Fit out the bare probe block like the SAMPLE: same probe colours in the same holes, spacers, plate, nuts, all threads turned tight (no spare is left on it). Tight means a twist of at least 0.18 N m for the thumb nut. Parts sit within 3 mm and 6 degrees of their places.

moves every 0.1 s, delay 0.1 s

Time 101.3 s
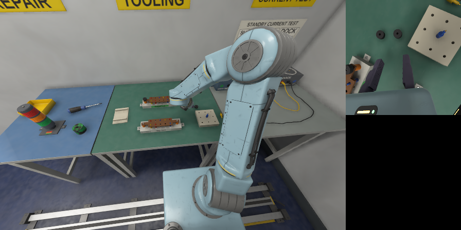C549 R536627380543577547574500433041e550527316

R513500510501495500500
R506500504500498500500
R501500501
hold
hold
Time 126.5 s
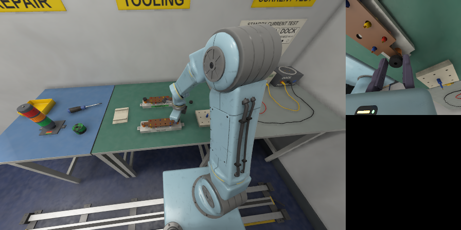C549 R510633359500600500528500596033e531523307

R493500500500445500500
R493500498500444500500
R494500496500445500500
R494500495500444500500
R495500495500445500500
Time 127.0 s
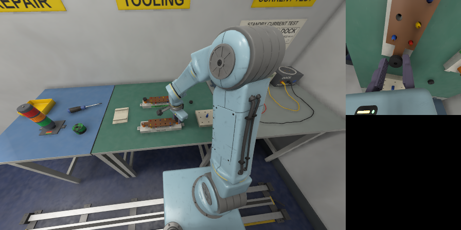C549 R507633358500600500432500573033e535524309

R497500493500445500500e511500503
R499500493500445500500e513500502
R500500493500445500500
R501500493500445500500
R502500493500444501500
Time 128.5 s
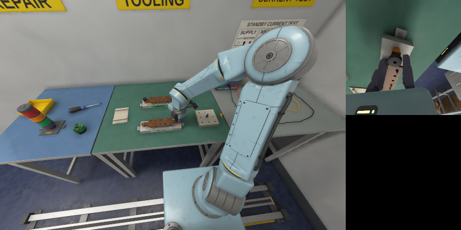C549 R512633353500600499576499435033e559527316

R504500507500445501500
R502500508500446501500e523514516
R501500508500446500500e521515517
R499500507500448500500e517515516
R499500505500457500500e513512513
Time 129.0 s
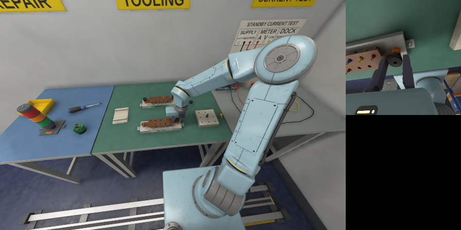C549 R513633356500600500598500522033e568533322

R499501504500469500500
R499500502500482500500
hold
hold
hold
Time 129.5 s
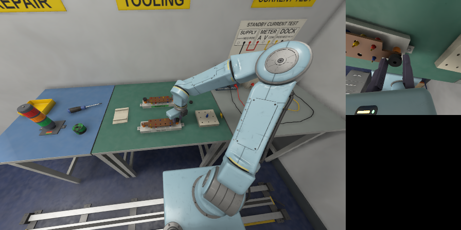C549 R513633358500600500581500558033e572537326

R498501499500500500490
R497500498500502500500
R499500497500514500500
R501500497500528500495
R501500495500540500500
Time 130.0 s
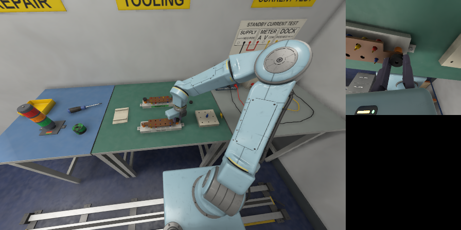C549 R512634357500600500589500546025e571536326

R500500494500549500500
R499500494500554500500
R498500494500554500500
R497500494500556500500
R496500495500556500500
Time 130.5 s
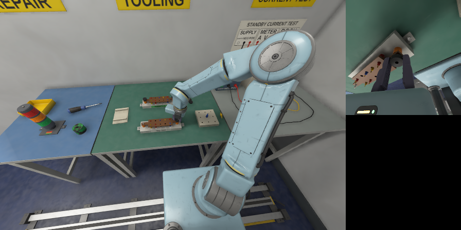C549 R512634354500600500584500446025e560528317

R495500496500556500500
R494500497499555500500
R494500498499555500500e484496494
R493500499500555499500e484497495
R493500500500555499500
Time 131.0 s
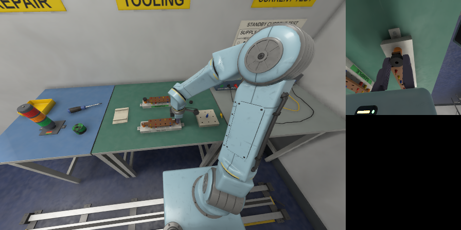C549 R509633352500600500505500400025e552525313

R494500501500555500500
R494500503500555500500
R495501503500555500500
R496501504500556500500
R497501505499556500500
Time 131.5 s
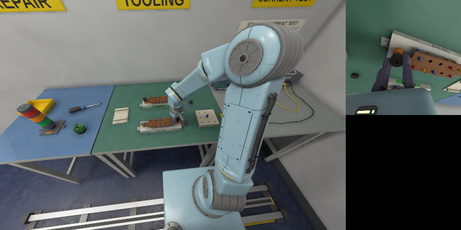C549 R507633354500600501416501445025e544524310

R498501505499555500500
R499501505500555500500
R500501505500555500500
R501501505500556500500
R503501504500555501500
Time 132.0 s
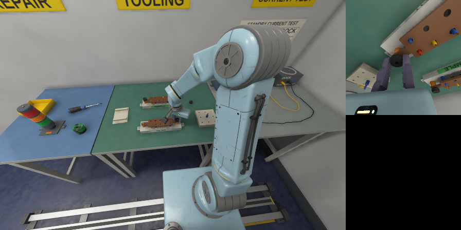C549 R507633357501600500416500554025e536524309

R504501503500556501500
R504501502499555500500e495500499
R505501501499556500500
R505501500499556500500
R505501499500554500500
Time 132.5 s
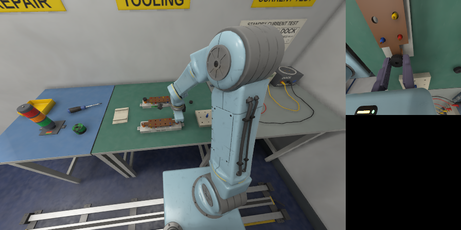C549 R509633359500600500505500600025e532523307

R504501498500545500507
R503501498500533500510
R501501498500518500508
R500501498499506500500
hold
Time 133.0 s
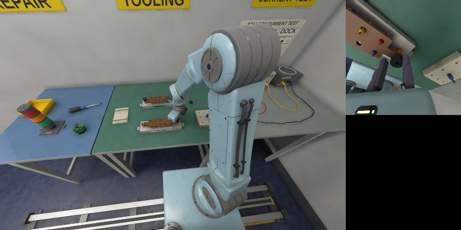C549 R511633358500600501553499585033e530523305

R500501499
R501501500
R501501501500498500500
R500500502500487500500
R497500503500473500500
R495500502500459500500
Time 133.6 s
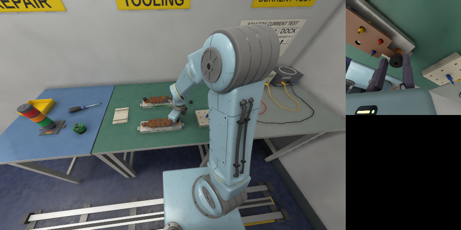C549 R511634359500600500547500588033e530523306

R493500501500449500500
R493500500500446500500
R493500498500444500500
R493500496500445500500e511501505
R494500495500445500500
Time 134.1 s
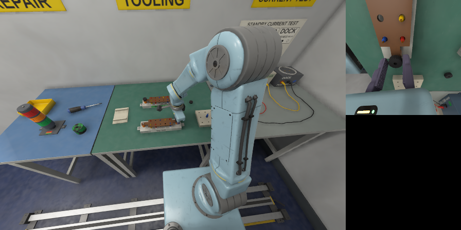C549 R508634359500600500459500591033e533524308

R496500495500444500500
R496500493500444500500
R498500493500445500500
R499500493500444500500
R501500493500445500500
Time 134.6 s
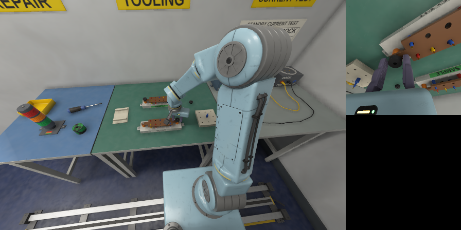C549 R505634355500600500400500500033e540524310

R503500493500445500500
R504500493500445500500
R505500495500446500500
R505500496500456500500e514501503
R504500497500467500500
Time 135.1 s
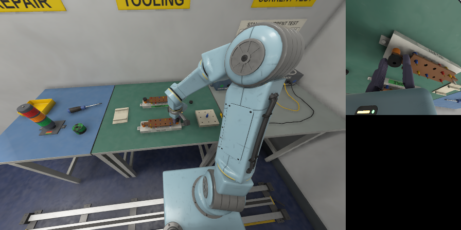C549 R507634352500600500441500419033e545524310

R502500499500482500500
hold
hold
R501500502500500500490
R501500504500502501500
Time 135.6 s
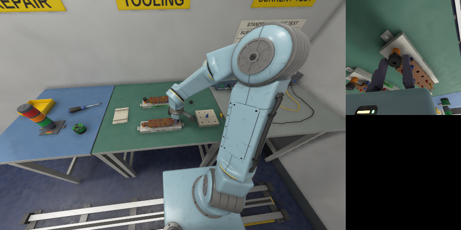C549 R508634352500600500469500405033e548524311

R500500503500513501500
R498500502500527500500
R497500503500539499495
R497500504500547500500
R497500504500551500500
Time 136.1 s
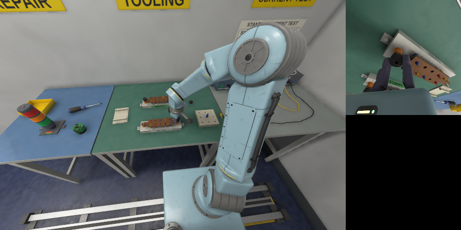C549 R507634353500600500431500428025e544524311

R498500505500552500500
R499500505499552500500
R499500505499552500500
R500500505500552500500
R501500504500550500500
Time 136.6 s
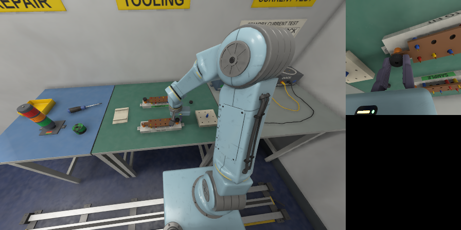C549 R506634356500600500400500507025e539524310

R501500503500541500500
R501500502499530500490
R500500500499517500500
R500500500500507500500
R500500500500514500500
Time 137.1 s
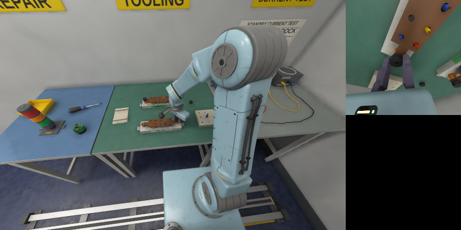C549 R507634358500600500426500567025e535524309

R501500501500526500500e499500500
R501500501500531500500
R502500501500533500500
R503500501500533500500
R504500501500534500500
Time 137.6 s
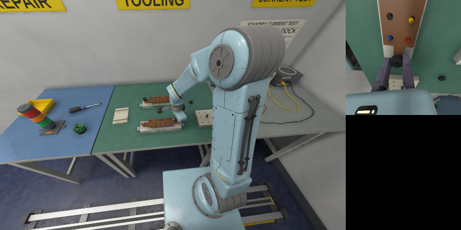C549 R508634358500600500462500593025e534524308

R504500500500534500500
R504500500500532500500
R503500499500520500500
R501500499499508500500
hold
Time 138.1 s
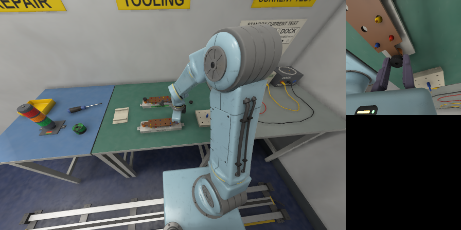C549 R510634359500600501515499599025e532523307

R500500499
hold
hold
R501500499500506500500
R501500499500511500500
R501500499500513500500
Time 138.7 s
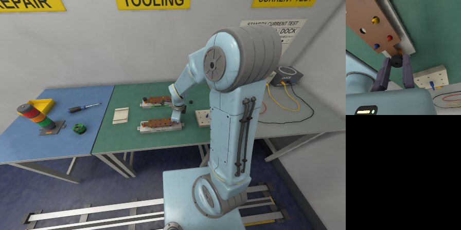C549 R510634359500600500522500598025e532523307

R502500498500513500500
R501500498500508500500
R500500499499503500500
R500500499
hold
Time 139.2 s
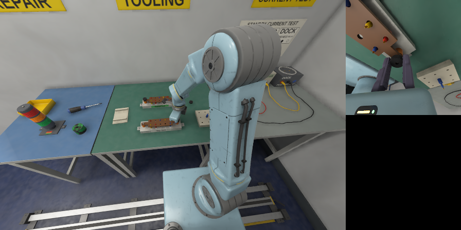C549 R510634359500600500535500594025e531523306

R500500499500500500510
R500500499500500500508
hold
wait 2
R501500500
R501500501
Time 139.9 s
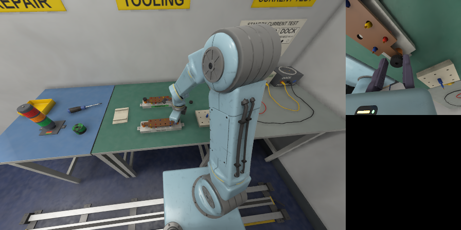C549 R510634359500600501536499593033e531523306

R501500502
hold
hold
hold
R499500500500490500500
R497500501500479500500
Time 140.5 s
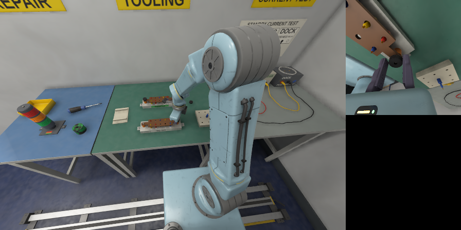C549 R511634359500600500534500594033e531523307

R496500501500470500500
R495500500500465500500
R496500500500469500500
R497500500500478500500
R498500500500488500500
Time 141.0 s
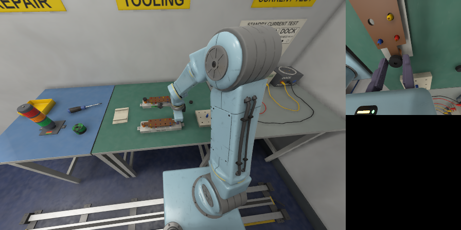C549 R509634359500600500484500599033e533524308

hold
R500500500
hold
hold
R501500498
R501500497500500500467
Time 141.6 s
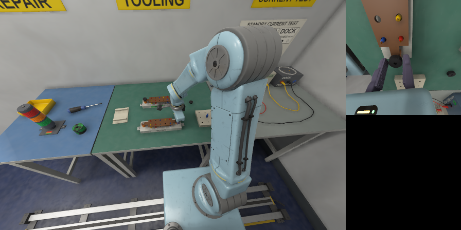C549 R508634359500600500474500597033e533524308

R501499498
hold
hold
hold
hold
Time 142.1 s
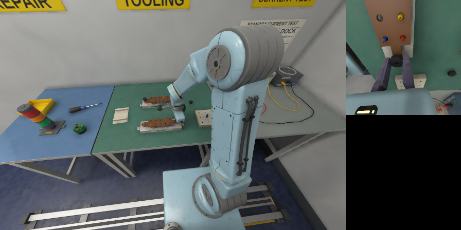C549 R508634359500600500474500596025e533524308

R500500500500502500500
R502500500499514500500
R503500500499527500500
R504500499500533500500
R503500499500533500500
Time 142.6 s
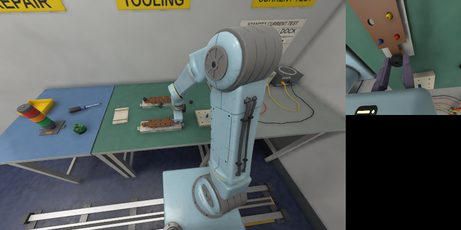C549 R509634359500600500499500600025e532524307

R503500498500534500500e499500497
R504500498500535500500
R504500497499534500500
R502500497499531500500
R501500498500520500500
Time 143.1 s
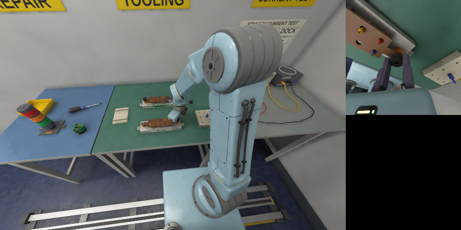C549 R511633358500600500557500582025e531523305

hold
hold
hold
R500500499499500500510
R500500499499500500507
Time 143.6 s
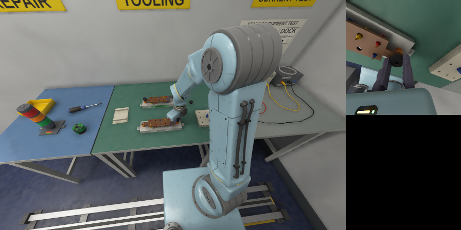C549 R511633358500600500567500574025e530523305

hold
R499500499
hold
R500499501
R502491503
R505480505502500502500
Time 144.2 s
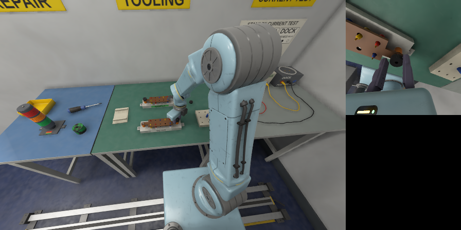C549 R512633358500600500567500574032e530523305

R511479513505502505500
R520488525508503509500
R526497534511504511503
R528500536513505512500
R527501535513505512504
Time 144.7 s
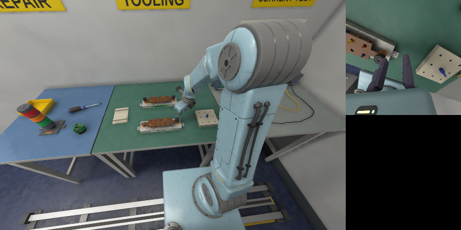C549 R522626372484597516572500570035e539521304

R528502535513505511500
R527501534512504511500
R526501533512504510500
R525501531512504510500
R522501529512504509500e541510513
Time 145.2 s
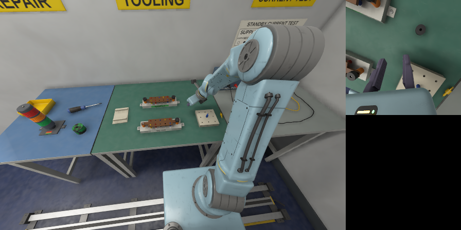C549 R536627390468586539577500563036e554525313

R522500527511504508503
R517500521509503506500
R511500514506502504500
R506500507503501503500
hold
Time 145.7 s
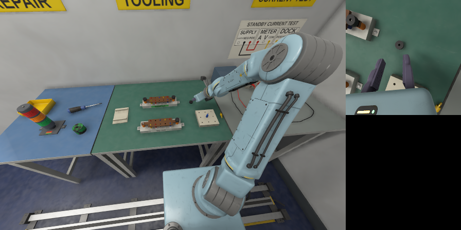C549 R544627400462577551581500559039e569530317

hold
R499500500
hold
hold
R495513506
R489526512
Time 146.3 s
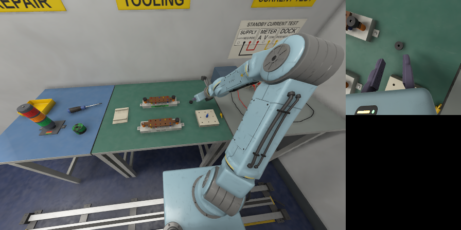C549 R544628400462577552580500559039e570530317

R488532515
R489530514
R491525512
R494517509501500500481
R496508504
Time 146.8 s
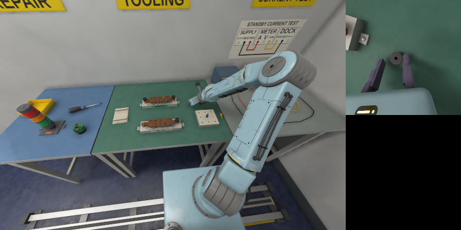C549 R538643407462577551580500560039e582544330

R499502501
R498499499500500500500
hold
hold
hold
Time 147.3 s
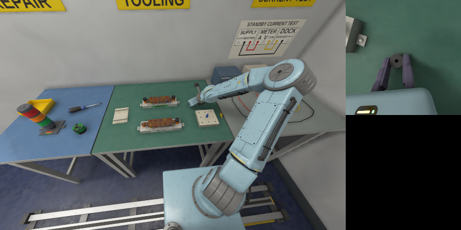C549 R537645408462577552580500559025e591550332

R499491500500500500490
R499481500e446464491
R498473499e442463487
R500464499e448467480
R501453499e454470473
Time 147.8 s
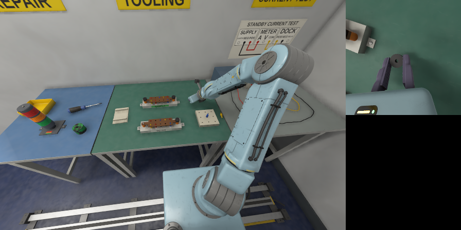C549 R537636408462576552580500559025e574539328

R500447497e462473469
R501447495e472477468
R501447493e480481468
R501448492
R501449492
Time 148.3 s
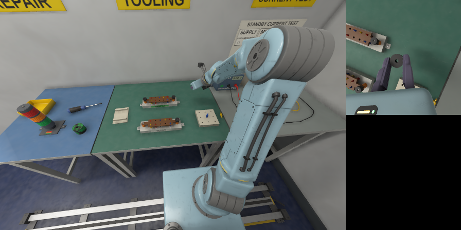C549 R538607405462576552581500559025e556525312

R501454492499499499500
R501464494
R501474496500500500500
R500487498
hold
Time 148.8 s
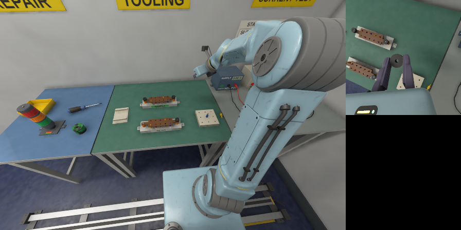C549 R538587402462577551580500559025e551520300

hold
R500500500
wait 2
R499501500500499500500
R498501500500498500500
R497502499499496500500
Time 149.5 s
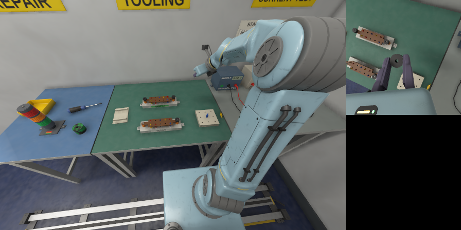C549 R538587402462577551580500560025e551520299

R495502498499494499500
R494503498499492499500
R492504497499490499500
R492504497499488499500
R490504496498486498500e507503508
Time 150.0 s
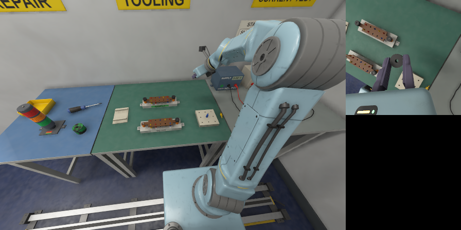C549 R535588400456578544570500571025e552521302

R489506495498484498500e509504510
R489506493498481498500
R488506492498478497500
R488507491498476496500
R488507491498475496500e508507515
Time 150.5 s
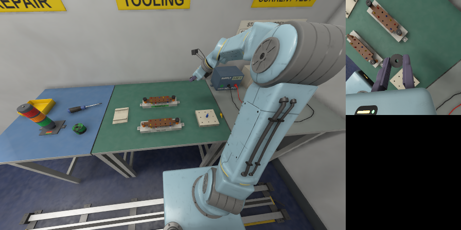C549 R529591397448581526545500589025e555523307

R488507490499473496500e509508516
R491506490499472496500e508509516
R491505489499472495500e506509516
R493506490500471495500e505509516
R495505490501470495500e504509516
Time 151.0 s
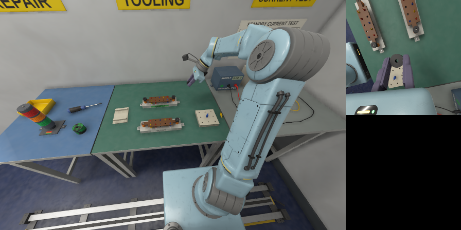C549 R523595391450587495490500600025e559528317

R496504490501469495500e502509515
R497504491502468495500e501508514
R498504492503467495500e500508513
R501503493503467495500e500507511
R502503494504467496500e499506509
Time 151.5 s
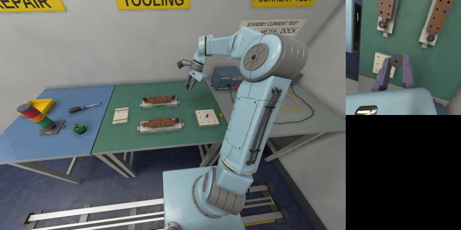C549 R522597387466591475440500580025e560532323

R502502496504468497500e498504507
R503502496504467497500e498503505
R504501498505467497500e498502503
R505500499506467498500e499501501
R505499500506467499500e501499499
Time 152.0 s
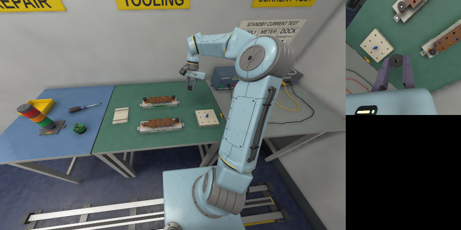C549 R524598384493595469403501524025e559534327

R506499500505467500500e502499498
R507499501505468501500e504498497
R507498503506467501500e506498495
R507496504506468502500e508498495
R507496504505468502500e511499495
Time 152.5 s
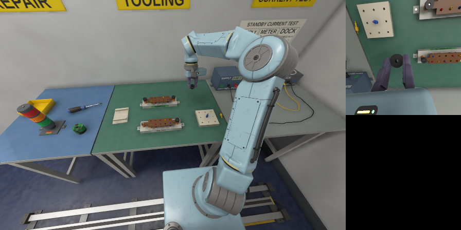C549 R527597385509598480407500462025e562533325

R508495504504470503500e513500495
R508495505504472503500e514501496
R508495505504473503500e516502497
R507494505503474504500e517503498
R507493505502476504500e517504499
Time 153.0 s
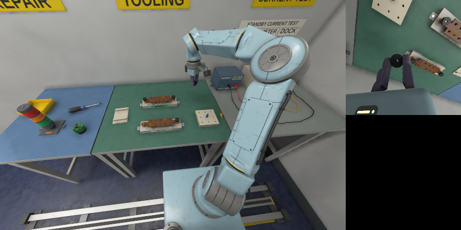C549 R531594388511599493440501420025e570534323

R507493505502478504500e517505500
R507494504502480503500e517506501
R507494504501483503500e515507501
R507494503501484503500e514507502
R506495503500485503500e513507502
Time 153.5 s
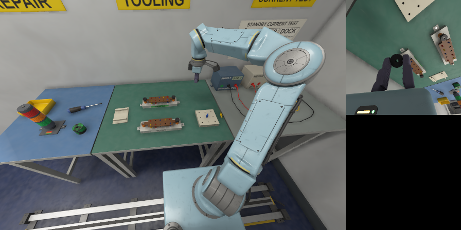C549 R534591390506600499472500404025e577536324

R505495503500487502500e511507503
R505496503500489502500e510506503
R505495502500490502500e509505502
R504496502500492502500e507505502
R503497502500494501500e506504501
